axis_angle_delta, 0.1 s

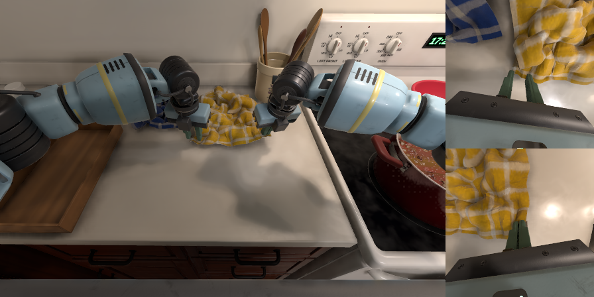R 596 -134 956, 29 7 -95, 24 -97 0, 1. L 583 89 952, 14 -3 -99, -23 -97 0, 25. Base. Head 0 49. Camera 160 0 1371, 66 0 -75, 0 -100 0

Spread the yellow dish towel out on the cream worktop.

right position: 0.0 0.0 0.0; gripper: 0.0
left position: 0.1 -0.4 -0.5; rotation: 0.24 0.95 -0.21 6.1; gripper: 3.1
base: 0.0 0.0 0.0
